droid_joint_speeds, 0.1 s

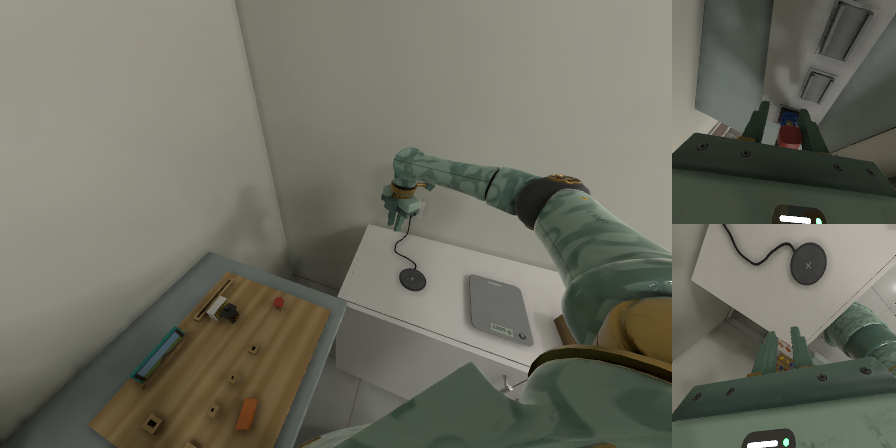R joints 74 55 -81 72 112 -98 132, 509 -421 1050, 1 0 -100, -100 -9 -1, 20. L joints 27 94 -78 92 90 -55 1, 179 641 931, -16 22 -96, -41 -90 -13, 40. Torso joints 482. Base. Camera 103 -34 1527, 68 -31 -67, -41 -91 0

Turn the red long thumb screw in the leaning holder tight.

[0.01, -0.02, 0.00, -0.01, 0.00, -0.01, 0.01, 0.82, -0.01, 0.34, 0.06, 0.52, -0.03, -0.11, 0.26, 0.63, 0.000, 0.000, 0.000, 0.00]
